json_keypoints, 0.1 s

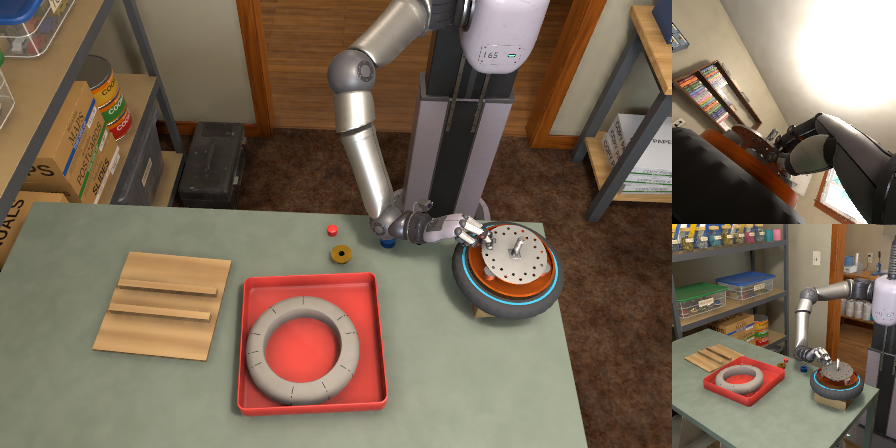R 551 -52 133, 35 89 -30, 18 25 95, 0, tips 14 33 105, 20 43 105, 5 43 104, -9 36 47. Base. Camera 1128 -301 984, -58 -3 -81, -5 100 0
{"arm": {"points": [509.0, -158.1, 169.4, 549.4, -54.2, 123.9, 552.9, -49.2, 142.9], "thumb": [14.4, 32.7, 104.6], "index": [19.5, 43.4, 104.8], "middle": [4.8, 43.2, 103.7], "ring": [-8.5, 36.1, 46.7]}, "base": [0.0, 0.0, 0.000]}

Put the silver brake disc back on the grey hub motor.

{"arm": {"points": [507.4, -160.2, 171.3, 547.4, -57.5, 122.7, 551.2, -52.0, 141.5], "thumb": [18.6, 53.7, 95.5], "index": [17.1, 33.2, 99.8], "middle": [4.2, 34.5, 98.7], "ring": [-8.5, 36.1, 46.6]}, "base": [0.1, -0.1, 0.000]}
